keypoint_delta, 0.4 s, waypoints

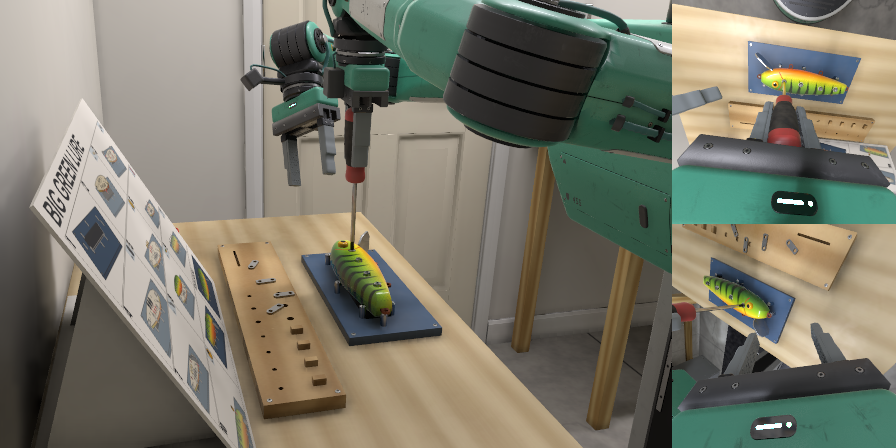R -30 276 992, 13 87 -48, -68 43 59, 70. L 34 212 863, 0 100 1, 22 1 -97, 29. Base. Camera 387, 1 34 94, 100 -3 0

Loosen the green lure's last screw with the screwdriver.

R500500500 L500502500525500533476500466 B500500500
